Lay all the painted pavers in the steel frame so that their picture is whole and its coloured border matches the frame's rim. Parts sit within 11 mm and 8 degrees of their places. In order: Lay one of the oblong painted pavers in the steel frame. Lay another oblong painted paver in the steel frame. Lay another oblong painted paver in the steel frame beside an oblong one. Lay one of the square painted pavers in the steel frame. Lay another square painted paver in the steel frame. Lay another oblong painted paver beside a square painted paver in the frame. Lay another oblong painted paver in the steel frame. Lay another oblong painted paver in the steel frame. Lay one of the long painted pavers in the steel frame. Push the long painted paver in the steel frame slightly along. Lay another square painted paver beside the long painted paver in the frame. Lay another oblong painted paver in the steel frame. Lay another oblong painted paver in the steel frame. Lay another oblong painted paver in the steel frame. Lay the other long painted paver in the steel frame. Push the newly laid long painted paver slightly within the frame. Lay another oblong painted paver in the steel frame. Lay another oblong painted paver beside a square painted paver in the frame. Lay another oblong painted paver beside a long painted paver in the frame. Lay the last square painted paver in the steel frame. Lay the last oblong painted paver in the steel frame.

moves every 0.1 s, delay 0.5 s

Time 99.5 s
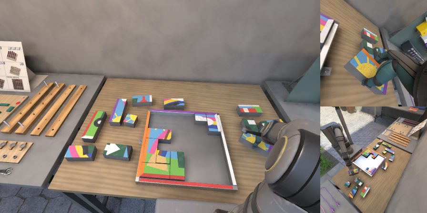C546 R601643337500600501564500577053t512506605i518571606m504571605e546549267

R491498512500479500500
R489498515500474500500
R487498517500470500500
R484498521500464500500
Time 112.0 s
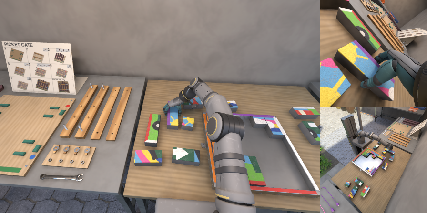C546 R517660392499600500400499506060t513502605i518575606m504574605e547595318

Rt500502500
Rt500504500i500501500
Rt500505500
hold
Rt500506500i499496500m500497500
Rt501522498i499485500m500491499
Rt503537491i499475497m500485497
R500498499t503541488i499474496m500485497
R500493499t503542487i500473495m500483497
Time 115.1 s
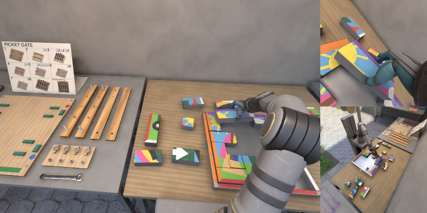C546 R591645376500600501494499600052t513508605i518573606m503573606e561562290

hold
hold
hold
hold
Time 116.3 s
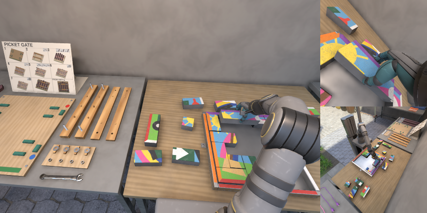C546 R598647375498600500508500600052t513508605i518573606m503573606e562563291

R499509500500500496500
R499513499
R500517499
R500517499
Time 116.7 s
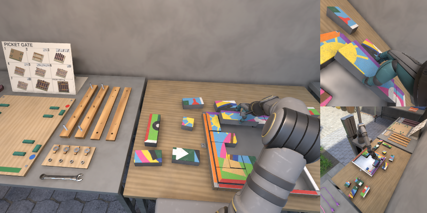C546 R599649375496600500508500600052t513508605i518573606m503573606e563564291

R500514500
R500508499
R500503499
hold
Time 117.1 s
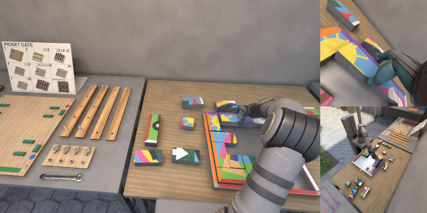C546 R599653375500600500508500600052t513508605i518573606m503573606e563565292

hold
hold
R500500500t501522497i499486499m500491499
R500500500501500500500t499500500i500499500m500499500
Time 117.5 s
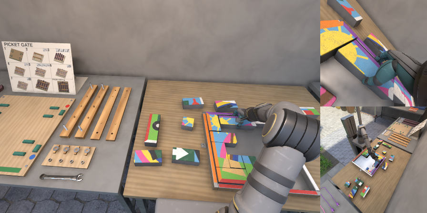C546 R599658375500600500508500600052t513508605i518573606m503573606e566567293

Rt500499500i500501500m500501500
R500499499t500499500i500502500m500502500
R500498499501500500500t500499500i500502500m500502500
R500497499504500500500t500498500i500502500m500503500
R500495499509500499500t500491499i500509500m500508500
R500492498514500499500t500493499m500507500e524496474
R500490500515500499500t500496499i500504499m500503499e532500468
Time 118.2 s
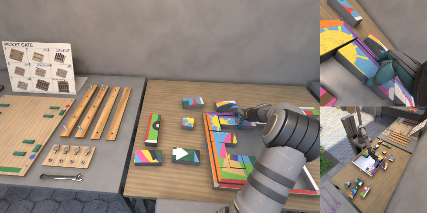C546 R599659375500600501508499600056t513506605i518574606m503574606e566567293

R500490502514500499500i500498499m500498499e536507468
R501493508510500499500t500501501i500497500m500496500e527509481
R501495513t500501501i500497500e512508497
R501498515i500497500e500505509
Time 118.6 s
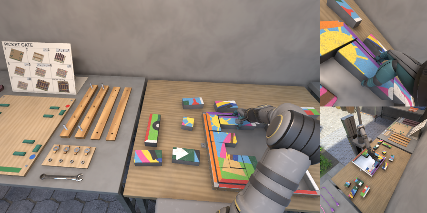C546 R599658375500600505508495600063t513503605i518579606m503579606e568566291

R500499515e495504513
R501500512t500507501e495503510
R500500508t500510501e497502507
R500498504t501512501e498500502
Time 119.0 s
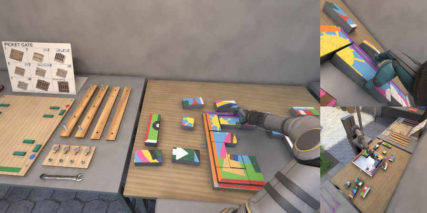C546 R599655376501598519508481598070t513499604i518582605m503581605e578567282

R499497501t500512501e499498499
R499497499t500510501e499498499
R500498499e499498499
R500499500t500507501e499499500
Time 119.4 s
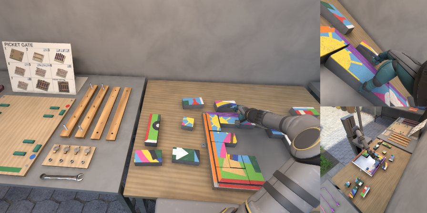C546 R599654380502597522508478597073t512493603i518578605m503578605e578569285

Re499500501
hold
hold
R499494501t500503501i500502500m500502500
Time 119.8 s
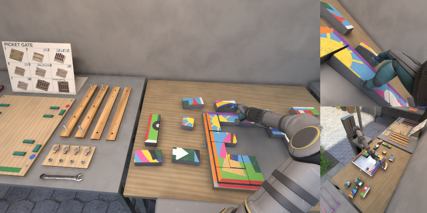C546 R599654381502597523508477597066t513500604i518578605m503578606e577568285

R498489501499500500500t500502501
R492483501498501500500t500502500
R483481500496503500500t500502500
R470485498494505501500t500497500
R459491497492507501500t500496500
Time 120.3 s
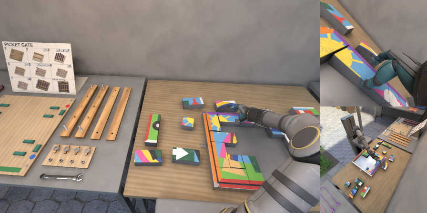C546 R599654380502597523508477597065t513501605i518578605m503578606e577568285

R452497497492507501500t500496499
R449499497492507501500
R449499496493506501500
R449499496494505501500
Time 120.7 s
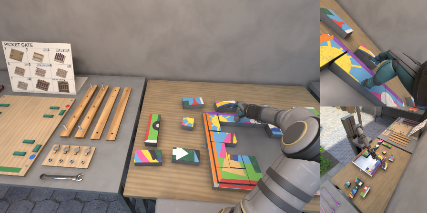C546 R596649380502598520509480597065t513503605i518580605m503580606e571565286

R449499496495504501500
R448500496495504501500
R447500496496504501500
R445499496496504501500
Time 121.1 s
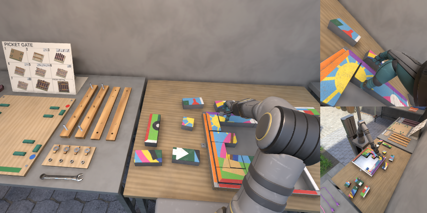C546 R580647379502599511517489598069t513499604i518580605m503580605e557559288

R442499495497503501500
R441500495497502501500
R448503496497502501500
R459506497
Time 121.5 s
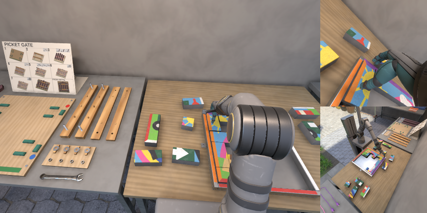C546 R564647378501600505522495597070t513498604i518580605m503580605e541557289

R475510498
R487512499
R496510500
hold
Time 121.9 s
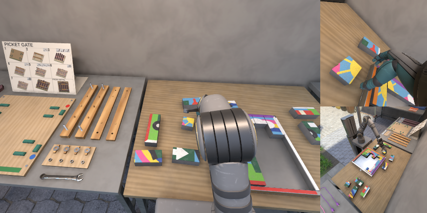C546 R545647376500600501526499597070t513498604i518580605m503580606e526557287

hold
hold
hold
hold
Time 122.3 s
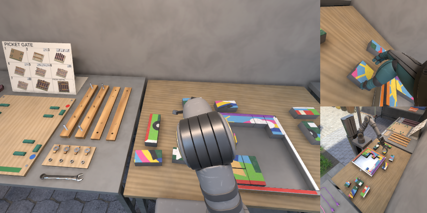C546 R536650376500600500527500596070t513498604i518580605m503580605e518559286

hold
R500504500500501500500
R500509500
R500516500
R500520500t500504500i500497500m500498500
R501520500t500504501i500498500m500499500
R500517500t500510501i500494501m500497500
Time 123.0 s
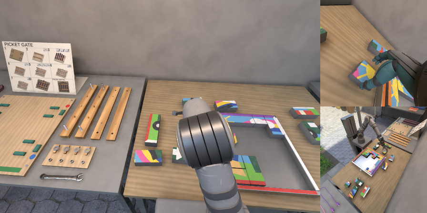C546 R536651376500600500527500596070t513498604i518580605m503580606e518560287

R500510500t500505500i500496500m500496500
Ri500496500m500495500
R501501500t500496500m500495500
Rt500496500i500501500m500495500
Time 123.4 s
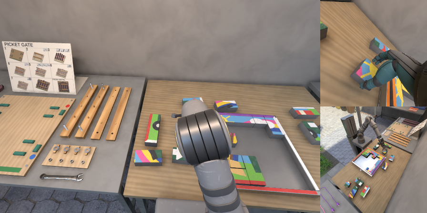C546 R536656376500600500527500596067t513500604i518579605m503579605e518561289

Rm500495500
Rt500509500i500496500m500498500
Rt501519499i499489500m500496499
Rt501526497i499484499m500494499
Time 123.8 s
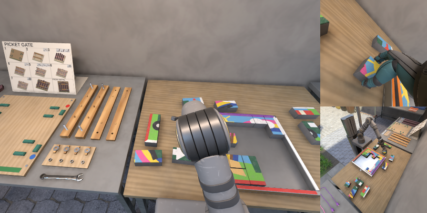C546 R536660376500600500527500596058t513505605i518574606m503575606e519563291

Rm500492499
R501499500t501524496i500484498m500490498
R501494500
R502487500500499500500
R505476500500496500500t501524497
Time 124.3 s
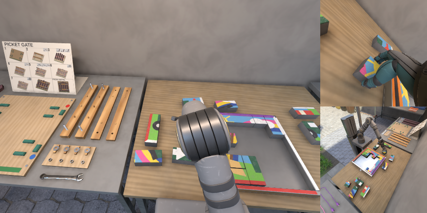C546 R536660376500600500527500596056t513504605i518573606m503572606e519563291

R509468499500492500500
R514464498500487500500
R517465497500484500500
R520473496500482500500
R520483496500482500500
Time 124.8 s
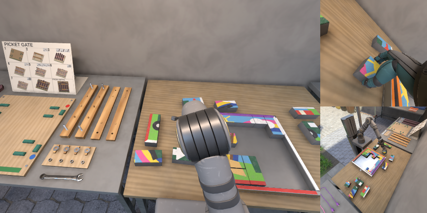C546 R536659375500600500527500596053t512506604i518571605m503572605e519562290

R520491497500482500500
R520496497500482500500
R521498497500480500500
R523499496500478500500
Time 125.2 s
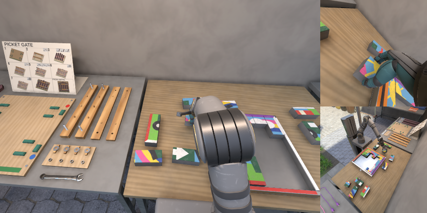C546 R539649375500600500516500599053t512506604i518571605m503572605e527557286

R527499495500475501500e522504506
R531499494501471501500
R536498493501466501500
R540498493501461500500
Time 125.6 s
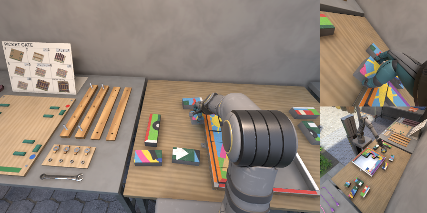C546 R546645374500600500495500600053t512506604i518571605m503572605e538554284

R544498492500458500500
R545499491500456500500
R546500491500456500500
R546500491500457500500
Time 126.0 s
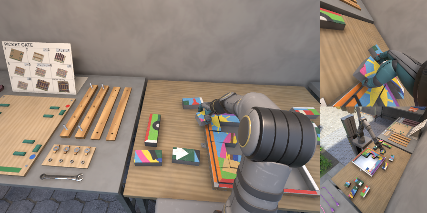C546 R554645372500600499468501595053t512506604i518571605m503572605e546555285

R544499491500458500500
R541499491500461500500
R532499493500469500500
R523500495500477500500
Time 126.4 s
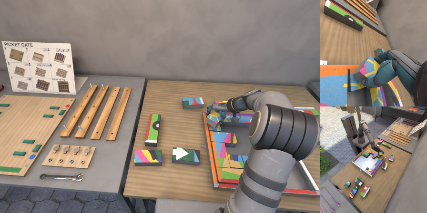C546 R567644369500600500429500571053t512506604i518571605m503572605e556561292

R513502497500487500500t503525497i499486499
R507504499
R502504500
hold
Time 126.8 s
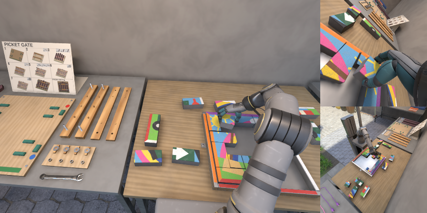C546 R580645367500600500406500535053t512506604i518571605m503572605e567573300

R500500500500500499500
hold
R500498500t500524496i500485498m500491499
hold
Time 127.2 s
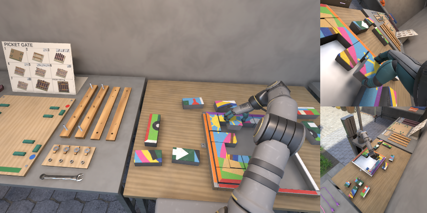C546 R588645365499600500400499509053t513506605i517571605m503572605e571581303

hold
hold
R500502499499499501500
R499505499498497502500
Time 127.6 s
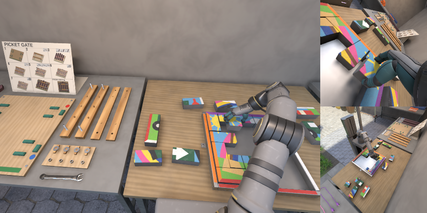C546 R588646365500600500400500509053t514506605i517572606m503572605e571582303

R499509499
R499513500
R500516501
R500518501
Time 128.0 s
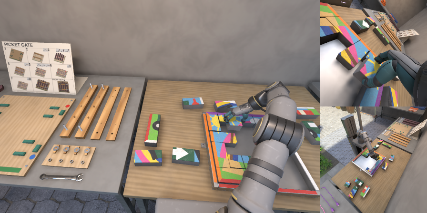C546 R588646365500600500400500509053t513506604i517571605m503572605e571582303

R500519501
R500519501
R500516501
R500511501t500518498i500489499m501493499
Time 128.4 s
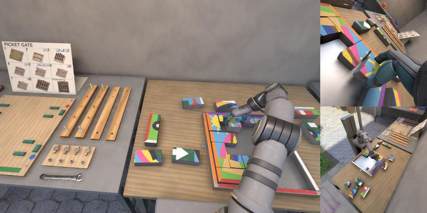C546 R588648365499600498400499506053t513506604i517571605m503572605e572584304

Rt500506500i500496500m500498500
R500501500500500501500t500499500i500501500m500501500
R500498500501500502500t500499500i500501500
R501497500501500504500t500499500i500502500m500502500
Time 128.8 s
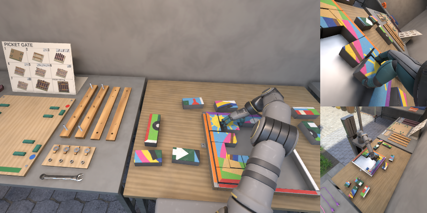C546 R588656365498600498400499506053t513506604i517571605m503572605e573587306

R501493500501500509500t500498500i500502500m500502500
R501490499501500513500t500494500i500505500m500506500
R500489499501500515500m500505500
R497490500501500514500t500497500m500503500
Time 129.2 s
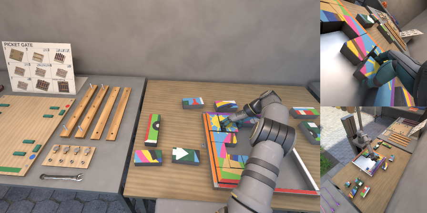C546 R588659365498600498400498506055t513505604i518572605m503573605e573589306

R491494500500500510500t500501500
R484497501
R481499501500500502500
R482499501
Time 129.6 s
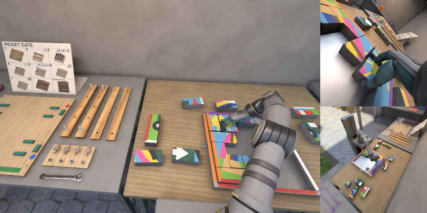C546 R588657365490600499401490506062t513502604i518576605m503576605e575592306

R488500501t500503501
R493499501
R498498501
R501497500t500504500
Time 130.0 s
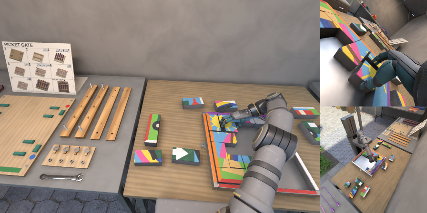C546 R585654365478597500403478506068t513498604i518578605m503579605e577595305

Rt500505500
Rt500506500
hold
R500499500
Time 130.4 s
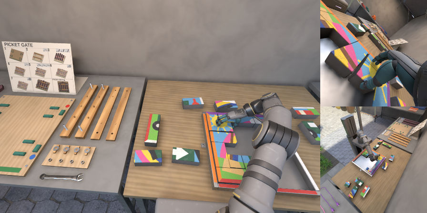C546 R581654366477597500403477506068t512498604i518578605m503579605e576591305

hold
hold
Rt500505501
Re506501496
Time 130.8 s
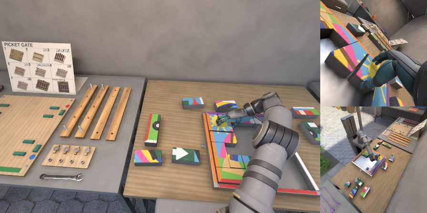C546 R581654366477597500403477506067t513499604i518578605m503579605e576591305

Re512502492
Re517504489
Re518505488
Re518507488
Re517509488
Re517512488
Re516514489
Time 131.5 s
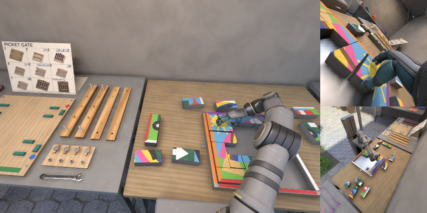C546 R581654366477597500403477506066t513500604i518578605m503579605e577591304

R499499500t500503501i500502500m500502500e515514490
R499495500t500502501e511509492
R498490501500501500500
R495485505500504500500
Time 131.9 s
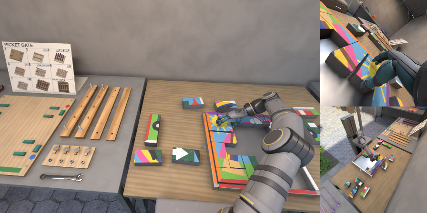C546 R581654366477597500403477506066t513500605i518578605m503579605e583594300

R489481510500509499500
R479484518500518498500t500500499
R469489525499526496500t500497499
R459495529499532495500
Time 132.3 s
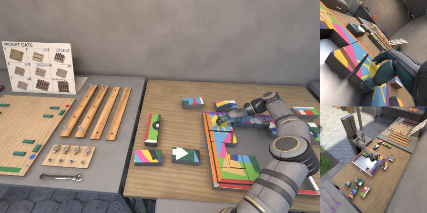C546 R581653366477597500403477506068t513499605i518580605m503580605e588598297

R453498530499534495500
R448499525498535495500
R445499520498535496500
R441500510497535496500
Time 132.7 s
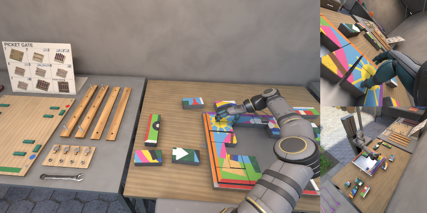C546 R578648369479598502403478514066t513501605i518580605m503580605e588594295

R438500501497534496500
R435500488497533496500
R434500478497531497500
R438500469497528498500
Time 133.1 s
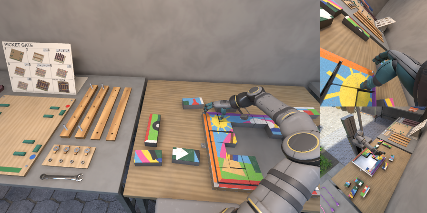C546 R564647379486599507414484549069t512498605i518580605m503580605e585582291

R444500464498524498500
R454499465498519499500
R463499468499514499500
R470499473498511500500
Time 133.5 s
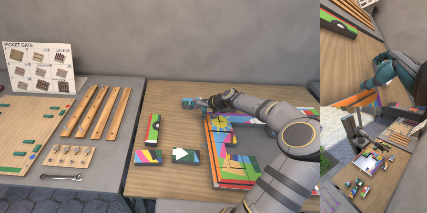C546 R544647381494600507439491578069t512498604i518580605m503580605e572568289

R474499475498509499500
R478499478499507500500
R480498480499506500500
R484499482499505500500
